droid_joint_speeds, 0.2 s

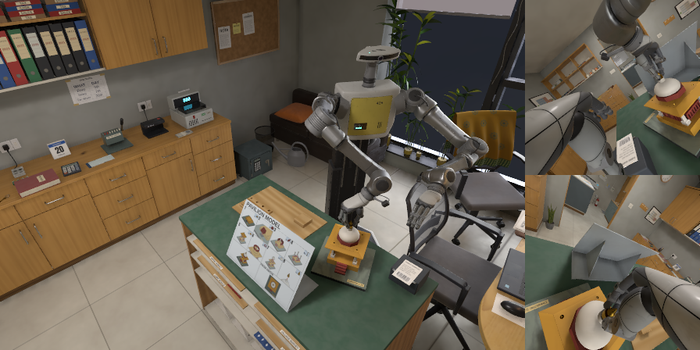R joints 97 41 -115 97 89 -86 163, 665 -238 218, 0 0 -100, -3 -100 0, 13, tips 15 32 134, 26 61 136, 7 62 136, -11 45 62. L joints 49 44 -61 105 32 -32 36, 697 30 232, 28 -31 -91, -62 67 -42, 104, tips 9 10 133, 25 -112 135, 6 -113 135, -11 -113 131. Torso joints 913. Base. Camera 1665 -642 1183, -83 3 -56, 7 100 -5

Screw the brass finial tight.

[0.00, 0.01, -0.01, 0.02, -0.03, 0.01, -0.02, 0.87, 0.000, -0.019, 0.006, -0.002, 0.011, 0.005, 0.000, 0.010, 0.005, 0.000, 0.000, 0.000, 0.00, 0.00, 0.00, 0.00, 0.00, 0.00, 0.00, 0.00, 0.000, 0.000, 0.000, 0.000, 0.000, 0.000, 0.000, 0.000, 0.000, 0.000, 0.000, 0.000, 0.000, 0.000, 0.000, 0.00]
